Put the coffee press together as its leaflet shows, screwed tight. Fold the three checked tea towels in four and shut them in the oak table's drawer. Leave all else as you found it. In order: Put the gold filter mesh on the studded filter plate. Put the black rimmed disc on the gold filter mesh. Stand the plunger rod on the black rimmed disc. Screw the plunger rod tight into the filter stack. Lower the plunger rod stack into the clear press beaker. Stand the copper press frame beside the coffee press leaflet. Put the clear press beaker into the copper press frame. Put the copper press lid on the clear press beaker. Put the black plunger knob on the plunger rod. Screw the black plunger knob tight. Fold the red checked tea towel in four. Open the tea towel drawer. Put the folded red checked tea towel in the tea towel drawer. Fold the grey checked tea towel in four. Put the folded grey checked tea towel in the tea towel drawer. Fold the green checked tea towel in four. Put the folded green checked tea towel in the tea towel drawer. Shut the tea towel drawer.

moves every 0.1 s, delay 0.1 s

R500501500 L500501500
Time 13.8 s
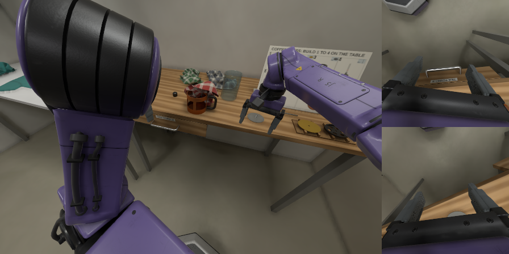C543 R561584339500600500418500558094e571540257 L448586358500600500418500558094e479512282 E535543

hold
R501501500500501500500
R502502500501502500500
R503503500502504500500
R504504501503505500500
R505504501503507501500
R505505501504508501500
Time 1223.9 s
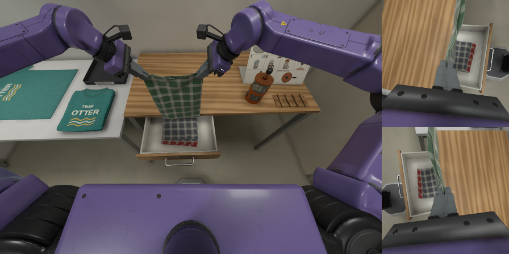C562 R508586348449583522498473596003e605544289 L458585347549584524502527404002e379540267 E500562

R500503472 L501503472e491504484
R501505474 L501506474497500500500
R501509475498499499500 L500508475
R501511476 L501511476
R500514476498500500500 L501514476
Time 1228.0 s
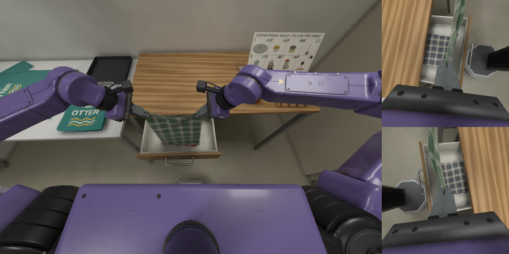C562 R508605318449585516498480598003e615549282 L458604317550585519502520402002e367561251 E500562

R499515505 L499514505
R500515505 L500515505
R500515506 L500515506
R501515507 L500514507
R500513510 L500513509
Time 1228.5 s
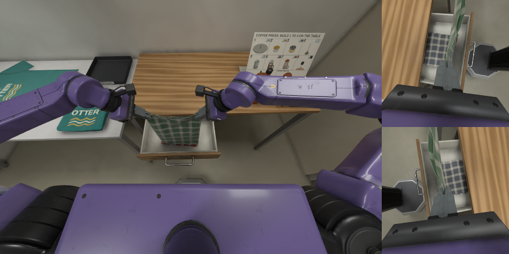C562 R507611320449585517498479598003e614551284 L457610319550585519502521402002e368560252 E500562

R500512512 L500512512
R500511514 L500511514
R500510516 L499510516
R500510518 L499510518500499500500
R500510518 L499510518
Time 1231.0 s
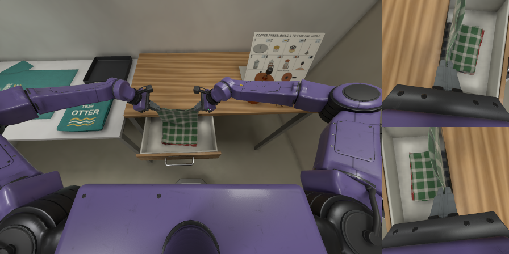C562 R507642351449585517498479598003e600567299 L457640350550585519502520402002e382557281 E500562

hold
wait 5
R500503500 L500503500
R500504501 L500505501
R500508502 L501509502
R501510503 L501513503
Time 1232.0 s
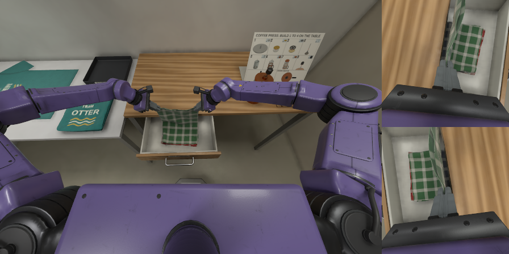C562 R507643352449585517498479598003e600567299 L457642351550585519502520402002e382558282 E500562

R501514503 L501517502
R502517503499501500500 L501520502
R501520502 L501522502
R501522501 L501524501
R500523500 L501525500
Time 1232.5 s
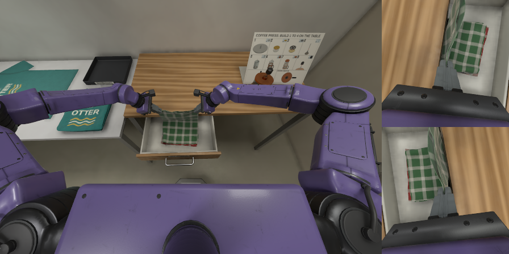C562 R507649353449585517498480598003e599570300 L457649352550585519502520402002e384561285 E500562

R501524498 L501525498
R501523496 L501524496500501501500
R502523493 L501523494
R501521491501500499500 L501521490501500501500
R501519488501500498500 L501518488501499501500
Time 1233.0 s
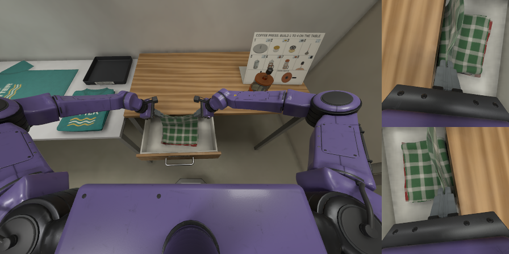C562 R507659352450585517498480598003e598575301 L458659351549585518501520402002e385565288 E500562

R501516485502501498500 L501516484502499502500
R501515481502501498500 L500515482
R501514478502501498500 L501514480501500503500e504491503
R501514478501500497500 L501514479501500503500e508488506
R501514479501500497500 L501514480502500503500
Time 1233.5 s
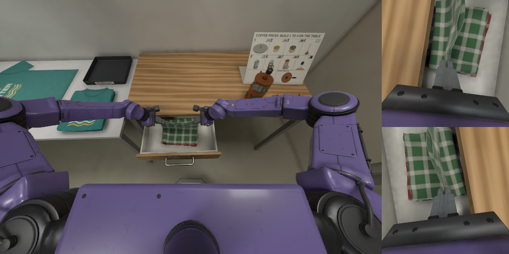C562 R508666344452586520499477597003e598576301 L458666344547586521502523403002e386565288 E500562

R501515481501501497500 L500516481502499503500
R501517482502501497500 L500517482502499503500e511491509
R501518483502501497500 L501518482501499504500e506501506
R500518484502501497500 L501518483501499504500e493514497
R500518483502501496500 L501517483502499503500e488525492
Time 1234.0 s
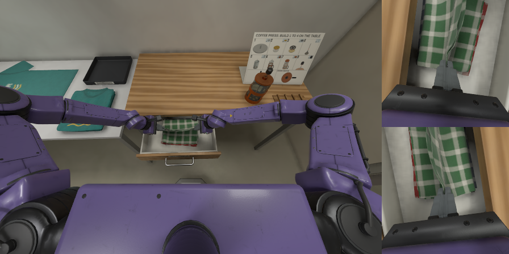C562 R508673336456587522498474597003e598578300 L458673335542588524501526403002e390560292 E500562

R500516483502501496500 L500517483502499503500
R500516483502501496500 L499516483502499503500
R500515485502501497500 L499515484502499503500
R501516486502501498500 L500515486502499503500
R501514488502500499500 L501514488502499502500
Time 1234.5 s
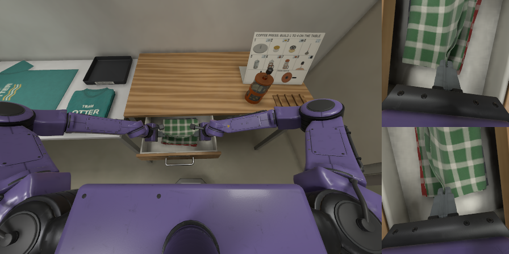C562 R508679329461589526498472596003e597583300 L458679328538589527501528404002e385570288 E500562

R501512490502500499500 L500512491502499501500
R500509493 L500509493502500500500
R500507495 L499507496
L500504498
hold
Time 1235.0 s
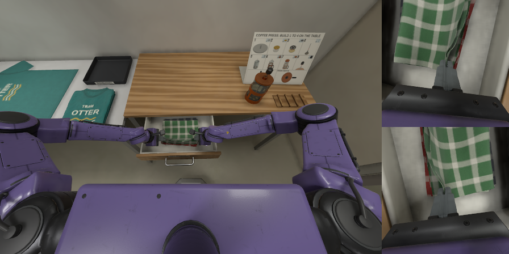C562 R508683326462588528498469595003e597587299 L458683325537588529502531405002e383576285 E500562

hold
hold
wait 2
R500502500500500500516 L500502500500500500516
R500503500500500500527 L500502500500500500528
R501502499 L499502499
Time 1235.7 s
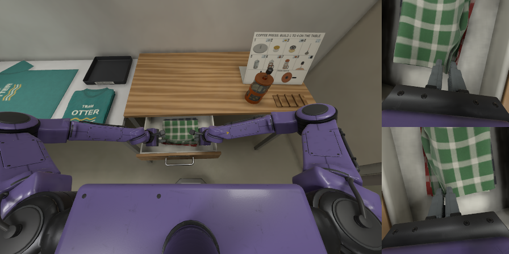C562 R508684326462588528498470595024e597587299 L458684325537588529501531405030e383576285 E500562

R502500498 L498500498
R505496497 L496496496
R506491496 L494491496
R509484496 L492484495
R510476496e517486492 L490477495
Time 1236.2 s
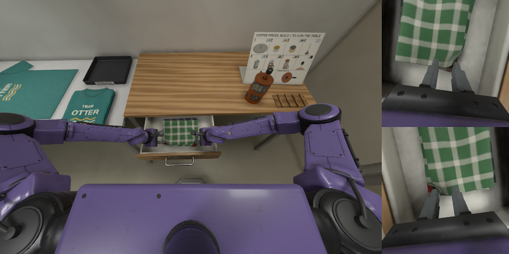C562 R510682325462588528498470595030e598586299 L457682324537588529501531405030e382575284 E500562

R512468496e520481490 L488468496
R513460497e521474489 L487460497
R514455497 L486454497
R514452497 L486452497e486470468
R513453497500500500500 L487453496
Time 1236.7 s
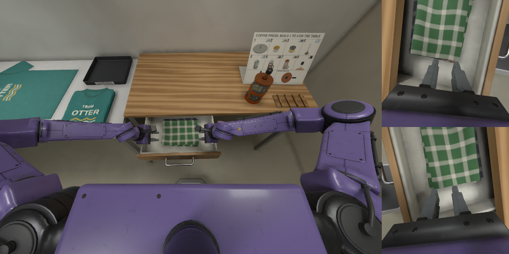C562 R515666323462588528499469595030e606577295 L451666322537588530502531405030e376565276 E500562

R512456498 L488456496
R510463498 L491463497
R509470499 L492470498
R506479499 L494479499
R504486500 L496486500
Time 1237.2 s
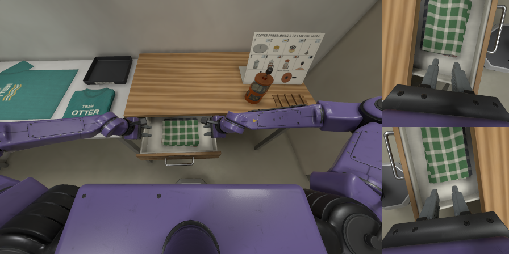C562 R520649322462588528499469595030e614566288 L447649321537588530502531405030e371557261 E500562

R502493500 L498493500
hold
hold
hold
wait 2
R501502499501499501503
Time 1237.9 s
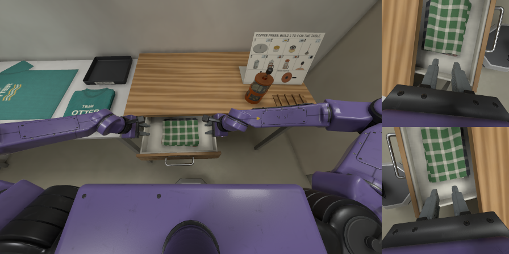C562 R521646322462588528498469595030e615564286 L446646321537588529501531405030e370556257 E500562

R502502497503499501500
R504504494506497502500
R505505491509496503500
R506507488512495504500
R506509485514494505500
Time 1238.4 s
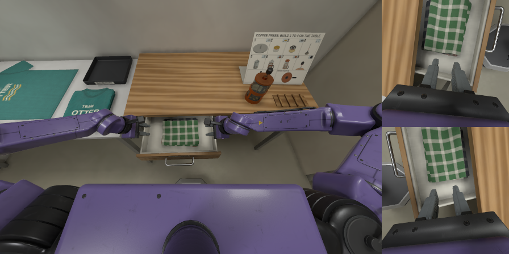C562 R522646321460586532496464593033e618565283 L446646321537588529501531405030e370556257 E500562

R506511482516493506500
R505513481517492506500
R504513480518492507500
R502514479518492507500
R500515478518492507500
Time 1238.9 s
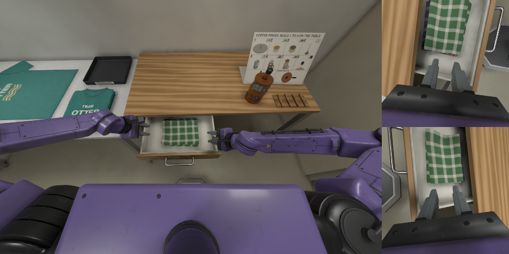C562 R524651314449573546491443581033e626575271 L446646321537588529501531405030e370556257 E500562

R498516478518492506500
R496518477518492506500
R495520475518492506500
R494522472518491506500
R493524470518491506500
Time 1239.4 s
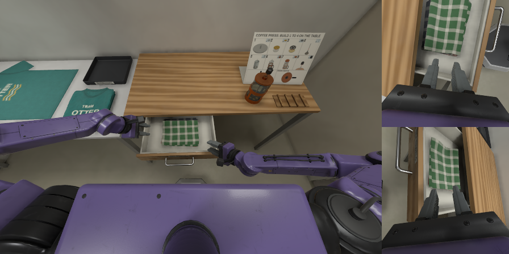C562 R523658304437554556489423562033e629586261 L446646321537588529501531405030e370556257 E500562

R492525469518491506500
R491526470519492507500
R491527471519492507500
R490528472518492507500
R489529475518491506500
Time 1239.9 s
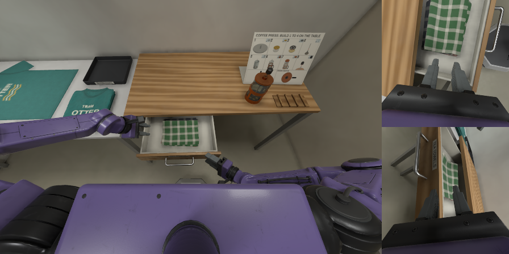C562 R520669291426532560491408538033e625598260 L446646321537588529501531405030e370556257 E500562

R487530478517491506500
R482530483516492505500e472538507
R478529487515493505500
R476527491514494504500
R478524493512495504500
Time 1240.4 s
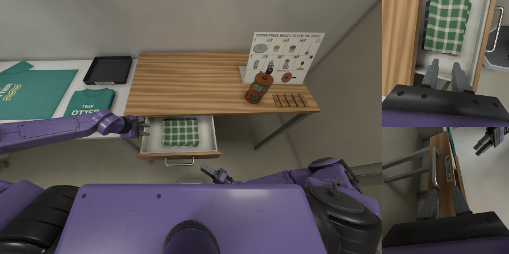C562 R514681282417510555496401513033e614614264 L446646321537588529501531405030e370556257 E500562

R483519496508496503500
R488513498505498502500
R494507499
hold
hold
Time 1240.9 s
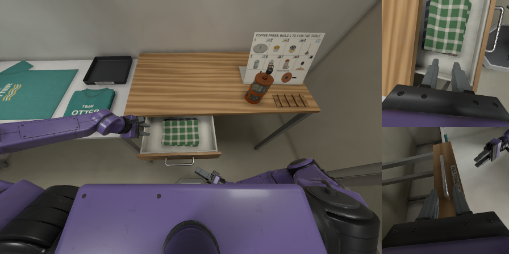C562 R507688280414499551501400500033e604623266 L446646321537588529501531405030e370556257 E500562

hold
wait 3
R501502501
hold
hold
hold
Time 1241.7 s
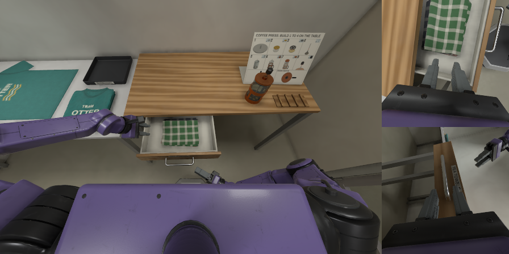C562 R507689280414500552500400500033e604623266 L446646321537588529501531405030e370556257 E500562

R496500502
R492500504
R485500508
R480500512
R476500514e487506506
R474500515e486506506
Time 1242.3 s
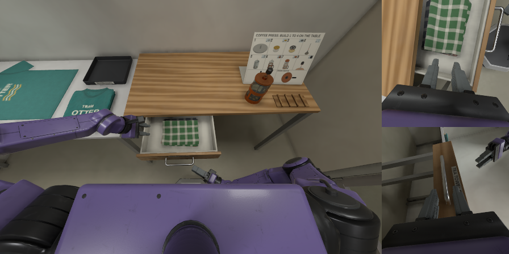C562 R501688283414500551500400500033e602624267 L446646321537588529501531405030e370556257 E500562

R474500515e486506506
R475500515500499499500e486506507
R480500512
R485500508
R492500504500500500500
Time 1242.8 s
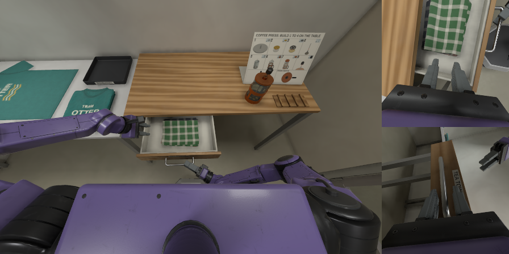C562 R491688289414500551500400500033e596627270 L446646321537588529501531405030e370556257 E500562

hold
R500501500
R501501500500500500494
hold
R500501500500500500494
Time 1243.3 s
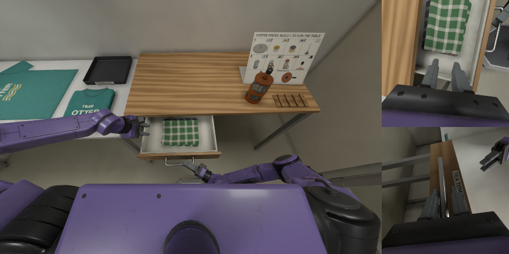C562 R490688290414500551500400500027e594627271 L446646321537588529501531405030e370556257 E500562

hold
R500501500500500500494
hold
R500499500500500500494
hold
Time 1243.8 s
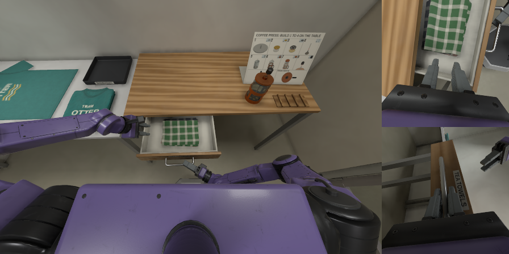C562 R490688290414500551500400500017e594628270 L446646321537588529501531405030e370556257 E500562

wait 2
R500499502
R500499505
R499499510
R499500516
R499500522
R499500527
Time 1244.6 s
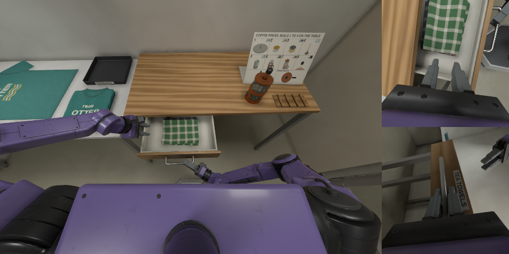C562 R490688293414500551500400500016e594627272 L446646321537588529501531405030e370556258 E500562

R499500533
R499500536e494495512
R499500539e493495512
R499500540
R499500542
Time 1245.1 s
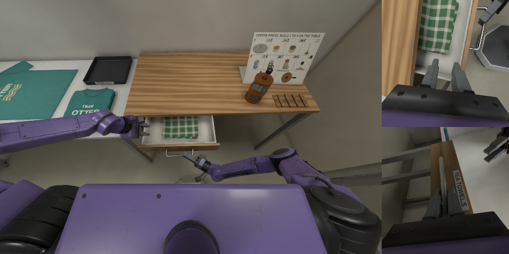C562 R489689305414500551500400500016e591625277 L446646321537588529501531405030e370556258 E500562

R499500542
R499500542
R499500541e488495513
R499500541e488496511
R499500541
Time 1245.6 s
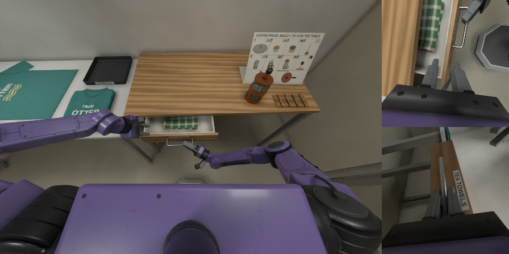C562 R489689322414500550500400500016e586623283 L446646321537588529501531405030e370556258 E500562

R499500540
R499500538
R499500535
R499500532
R499500528
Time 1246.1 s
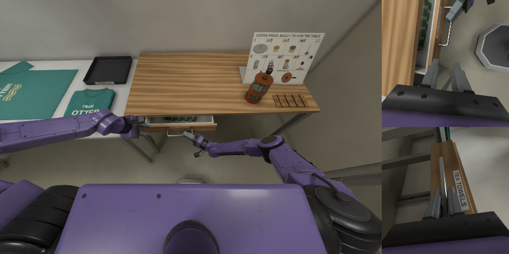C562 R488689338414500551500400500016e580621288 L446646321537588529501531405030e370556258 E500562

R500500525
R500500521
R500500518
R500500514
R500500512
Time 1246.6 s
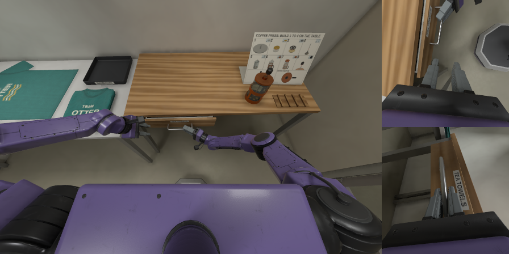C562 R488689348414500551500400500016e573620291 L446646321537588529501531405030e370556257 E500562

R500500510
R500500509e497502499
R500500507
R500500506
R500500504
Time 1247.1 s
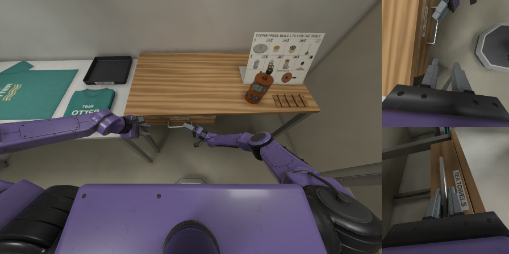C562 R488689352414500551500400500016e571621291 L446646321537588529501531405030e370556257 E500562

R500500504
hold
R500500503
hold
hold
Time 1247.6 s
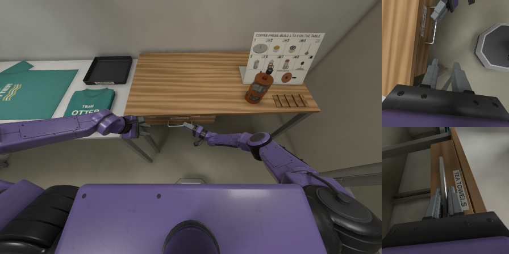C562 R488689354414500551500400500016e570621291 L446646321537588529501531405030e370556257 E500562

hold
R500500502
hold
R500500503
hold
R500500502
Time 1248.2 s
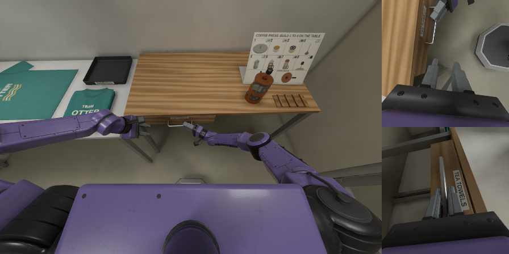C562 R488689354414500551500400500016e569621291 L446646321537588529501531405030e370556257 E500562

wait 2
R500500502501500500518
R501500501
R504501499
R507503494
R515502491
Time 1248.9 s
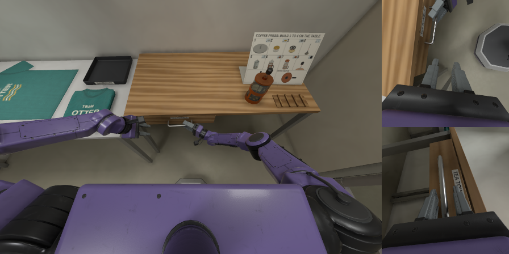C562 R488688355414499551500400499034e569621291 L446646321537588529501531405030e370556257 E500562

R521501488
R527501484
R529501482
R530500480500500500500
R528499478500500500520e532494493 L500501500500500500520
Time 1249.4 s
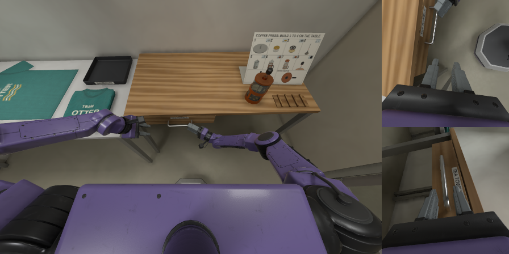C562 R497689349414500551500400500034e578619290 L446646321537588529501531405030e370556257 E500562

R526497476
R524494474500500500536 L500501500500500500532
R523490472
R521488471500499500519 L500501500500500500521
R518488471
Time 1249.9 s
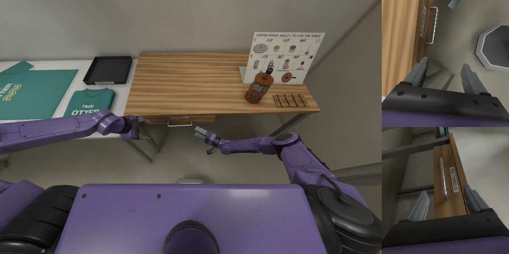C562 R508686339414500552499400500075e593615287 L446646321537588529501531405071e370556257 E500562

R514488474
R510490480e519494490
R506493486500500501500
R503497492
hold
